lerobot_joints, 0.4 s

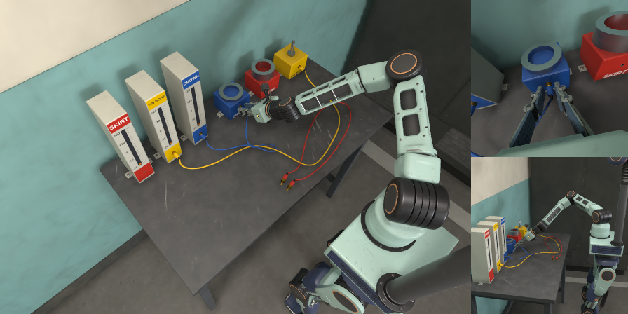R joints 54 75 57 108 27 -37 99, 694 -80 65, 77 0 -64, 0 -100 0, 25. Torso joints 439. Base. Camera 83 504 1054, 40 -34 -85, -66 -75 -1
{"j1.pos": 53.9, "j2.pos": 75.4, "j3.pos": 56.7, "j4.pos": 107.5, "j5.pos": 27.0, "j6.pos": -37.0, "j7.pos": 98.6, "grip.pos": 18, "t1.pos": 438.6, "forward.pos": 0.0, "left.pos": 0.0, "turn_left.pos": 0.0}

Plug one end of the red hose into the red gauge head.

{"j1.pos": 56.0, "j2.pos": 73.0, "j3.pos": 57.3, "j4.pos": 110.7, "j5.pos": 27.3, "j6.pos": -35.9, "j7.pos": 98.3, "grip.pos": 18, "t1.pos": 438.6, "forward.pos": 0.2, "left.pos": 0.0, "turn_left.pos": 0.0}
